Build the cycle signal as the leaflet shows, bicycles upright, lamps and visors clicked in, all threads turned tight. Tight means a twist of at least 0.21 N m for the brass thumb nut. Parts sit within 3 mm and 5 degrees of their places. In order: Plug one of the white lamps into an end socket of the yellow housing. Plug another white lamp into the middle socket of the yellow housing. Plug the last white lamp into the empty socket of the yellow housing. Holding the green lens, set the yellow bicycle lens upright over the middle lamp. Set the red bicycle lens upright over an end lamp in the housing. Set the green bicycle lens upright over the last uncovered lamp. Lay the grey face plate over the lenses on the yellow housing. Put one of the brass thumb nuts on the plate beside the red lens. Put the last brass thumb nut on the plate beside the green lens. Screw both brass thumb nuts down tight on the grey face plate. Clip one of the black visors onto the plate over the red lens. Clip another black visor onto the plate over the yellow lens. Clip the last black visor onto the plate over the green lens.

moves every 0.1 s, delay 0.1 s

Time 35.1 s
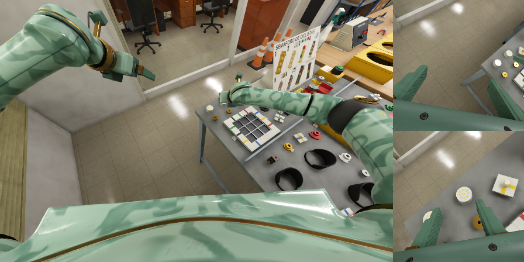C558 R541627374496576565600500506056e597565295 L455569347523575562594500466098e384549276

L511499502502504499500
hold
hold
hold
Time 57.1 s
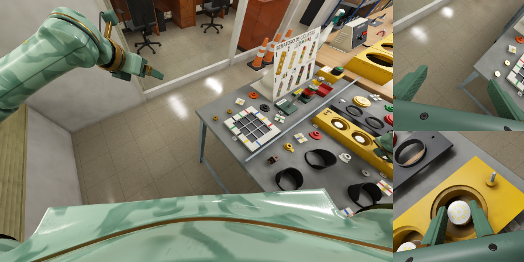C558 R716637300568573506507501400036e633557258 L459569348527573563592500461098e386550277

hold
hold
R499506499
R499500499
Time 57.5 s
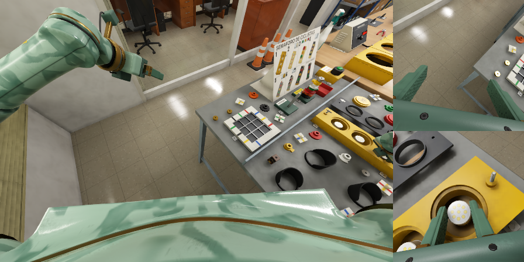C558 R715637299568573506507501400036e633556258 L459569347527573563592500461098e386550277

R499498498
R499498498499500501500
hold
hold
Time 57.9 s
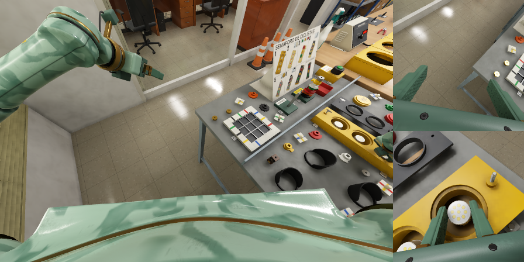C558 R714637299567574505507501400036e633555257 L459569347527573563592500461098e385550277

R500499499500500500500
hold
hold
hold
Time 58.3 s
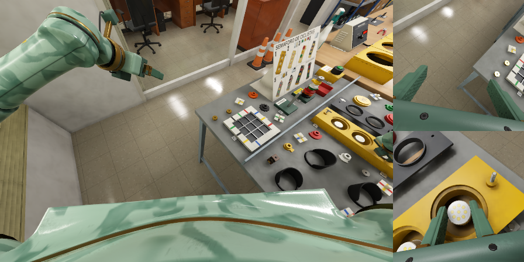C558 R714637299567574506507501400036e633555257 L459569347527573563592500461098e385550277

R500499499500500500510
R500499499500500500508
hold
R499500500
hold
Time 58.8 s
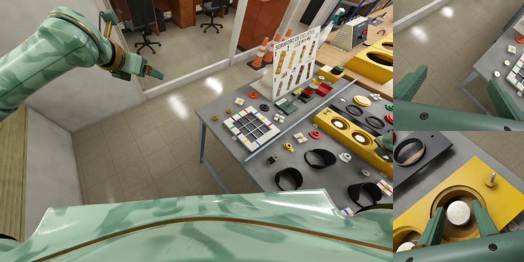C558 R714637299567574506507501400044e633555257 L459569347527573563592500461098e385550277

hold
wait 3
R501499499499500500500
hold
hold
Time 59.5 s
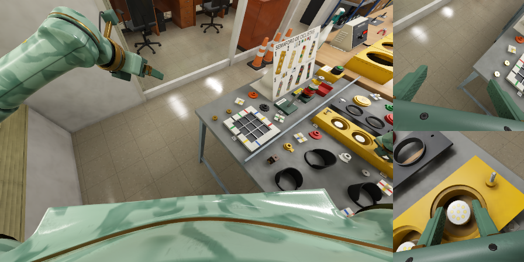C558 R715637299567574505507500400044e633555257 L459569347527573563592500461098e385550277

hold
R498487500
R494474502500499501500
R483469505499496502500
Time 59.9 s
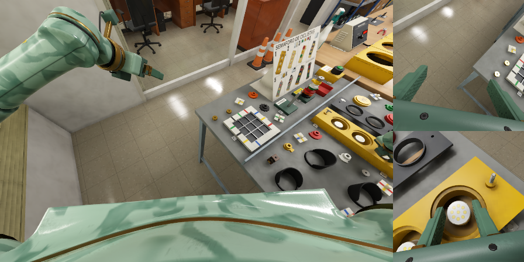C558 R714633299567574505507500400044e635550253 L459569347527573563592500461098e385550277

R470473510499492503500
R459475515499490503500
R454476517499488504500
R452476518498488504500
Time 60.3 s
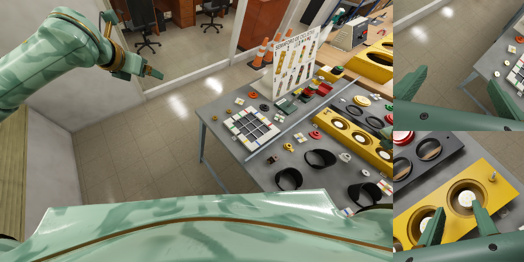C558 R700622304563577511518499402044e639539243 L459569347527573563592500461098e385550277

R451477518498488503500
R451477518499487503500
R451477518499487503500
R451477518499487503500
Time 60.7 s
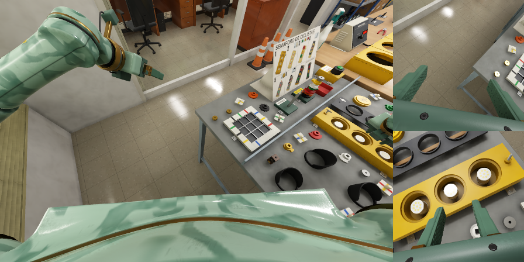C558 R680613312556580520536498407044e640534237 L459569347527573563592500461098e385550277

R451477518500487503500
R451477517500487502500
R451477518500487502500
R451477518500487502500
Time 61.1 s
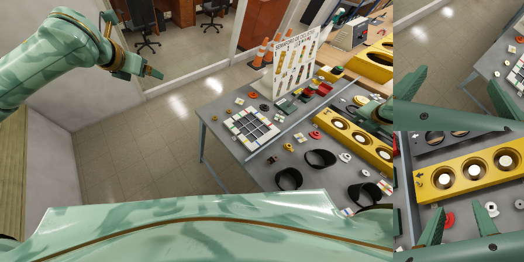C558 R660603319550582530553499415044e640533236 L459569347527573563592500461098e385550277

R451477518500487501500
R452477518500487500500
R452476518501487500500
R452476517501487500500
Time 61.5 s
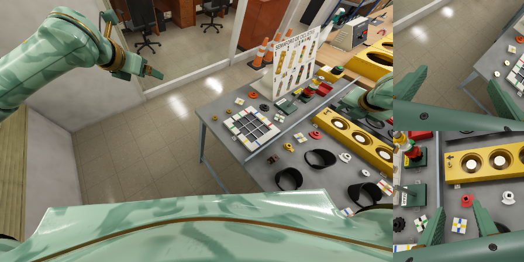C558 R639593327542582539568500427044e639534240 L459569347527573563592500461098e385550277

R452477517502487500500
R452477517502487500500
R452476517502488499500
R452476518502488499500
